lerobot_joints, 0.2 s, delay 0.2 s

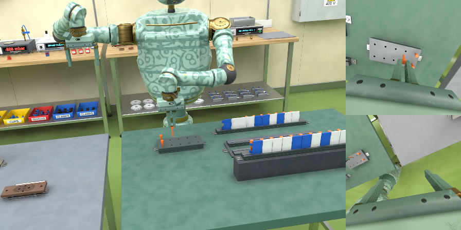R joints 107 71 -77 110 -136 148 162, 383 -371 1239, 0 0 -100, 0 -100 0, 110. L joints 63 6 -68 80 99 -125 119, 470 2 974, 2 0 -100, 20 -98 0, 10. Torso joints 414. Camera 1748 113 1590, -91 -7 -41, -6 100 -6
{"right_j1.pos": 107.2, "right_j2.pos": 70.7, "right_j3.pos": -76.6, "right_j4.pos": 109.8, "right_j5.pos": -136.2, "right_j6.pos": 147.9, "right_j7.pos": 162.5, "right_grip.pos": 100, "left_j1.pos": 63.3, "left_j2.pos": 6.5, "left_j3.pos": -67.6, "left_j4.pos": 80.2, "left_j5.pos": 99.1, "left_j6.pos": -124.9, "left_j7.pos": 119.3, "left_grip.pos": 9, "t1.pos": 413.8}

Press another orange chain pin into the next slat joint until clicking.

{"right_j1.pos": 107.3, "right_j2.pos": 70.7, "right_j3.pos": -76.6, "right_j4.pos": 109.9, "right_j5.pos": -136.2, "right_j6.pos": 148.0, "right_j7.pos": 162.4, "right_grip.pos": 100, "left_j1.pos": 61.5, "left_j2.pos": 24.6, "left_j3.pos": -68.4, "left_j4.pos": 104.1, "left_j5.pos": 108.1, "left_j6.pos": -128.7, "left_j7.pos": 128.1, "left_grip.pos": 0, "t1.pos": 413.5}
